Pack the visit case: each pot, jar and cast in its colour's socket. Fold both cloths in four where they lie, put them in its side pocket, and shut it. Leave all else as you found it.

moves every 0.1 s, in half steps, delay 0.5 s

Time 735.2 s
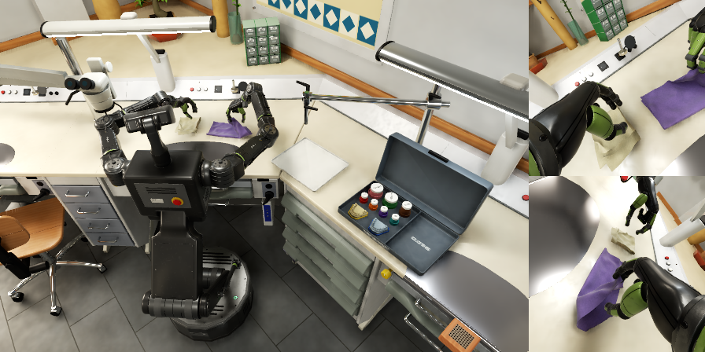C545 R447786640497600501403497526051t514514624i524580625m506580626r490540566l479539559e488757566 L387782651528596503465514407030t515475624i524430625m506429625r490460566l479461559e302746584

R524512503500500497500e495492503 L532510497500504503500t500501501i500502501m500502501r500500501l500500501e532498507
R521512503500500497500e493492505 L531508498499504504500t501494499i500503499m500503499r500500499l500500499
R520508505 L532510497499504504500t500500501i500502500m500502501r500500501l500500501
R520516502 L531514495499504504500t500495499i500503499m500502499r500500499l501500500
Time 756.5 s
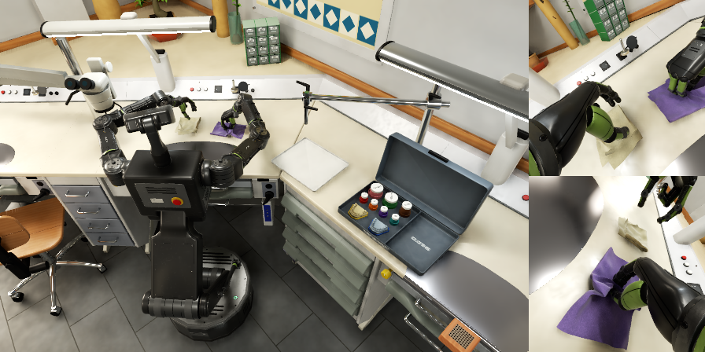C545 R433805645500600501403499524000t516544621i523559624m506559623r490542557l478541551e478764571 L384781651529596504466514407052t515486625i524420626m506419625r490460566l478461559e299745582

hold
Rt503525487i498484494m499485493
Rt503525487
hold
Rm499485493
Rt502526486
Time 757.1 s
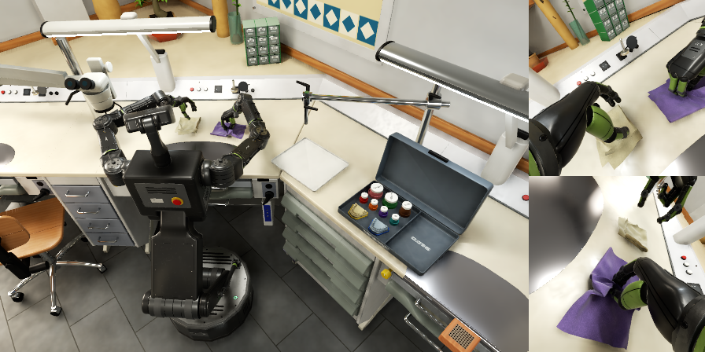C545 R433805645500600501403499524000t517544621i523559624m506559624r490543556l478541551e478764571 L384781651529596504466514407052t515486625i524420626m506419625r490460566l478461559e299745582

Ri497484494m498484492
hold
R501500496
R501498496i498483493
R500492497
R500486497
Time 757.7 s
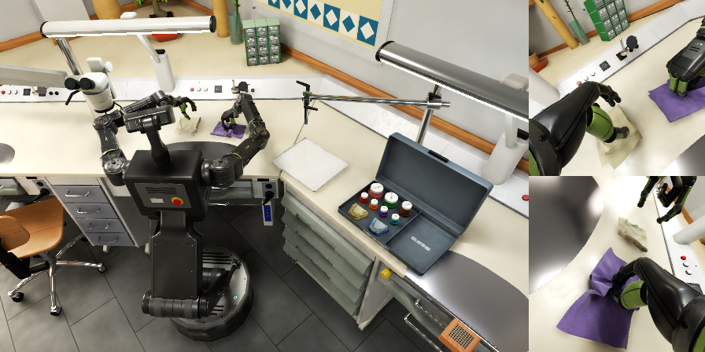C545 R433805645500600501403499524000t518544621i523559625m508558624r490543556l478541551e478764571 L384781651529596504466514407052t515486625i524420626m506419625r490460566l478461559e299745582

R500482497t502527486
R500480497
R499480499
R499480499m497483492
R500482497
R500482497t502527485
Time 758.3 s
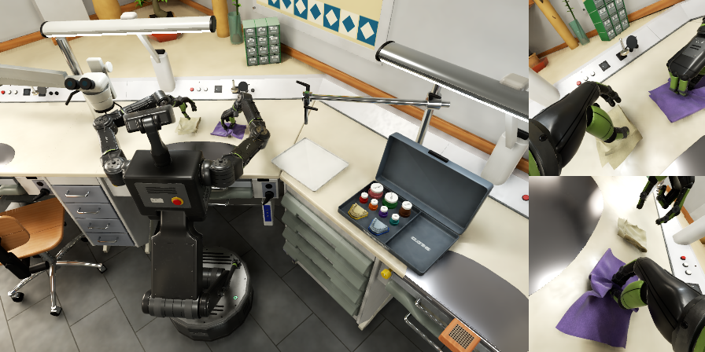C545 R433803645500600501403500524000t518544622i524559625m508558625r490543556l478541551e478763571 L384781652529596504466514407052t515486625i524420626m506419625r490460566l478461559e299745582

R500486497
R500490497i496482493
hold
hold
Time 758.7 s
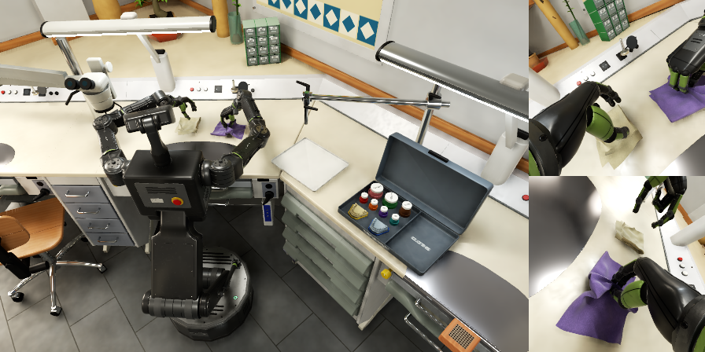C545 R433799645500600501403500524000t518546621i525559625m504553623r490543556l478541551e478761571 L384781651529596504466514407052t515486625i524420626m506419625r490460566l478461559e299744582

Rt502526486
hold
hold
R500494497i495481492
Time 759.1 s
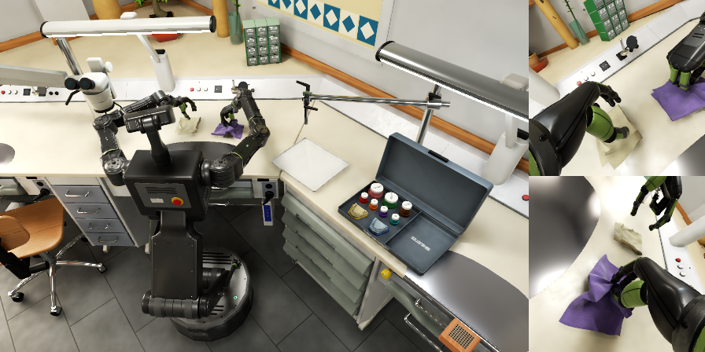C545 R433797645500600501403500524000t518546622i525559625m504552623r490543556l478541551e478760571 L384781651529596504466514407052t515486625i524420626m506419625r490460566l478461559e299744582

R500490497t502526485m501489494
R497484497500500503500
R497480497
R500478497
R500478497501500501500
R500480497500500503500
R500480497500500503500
R499478499
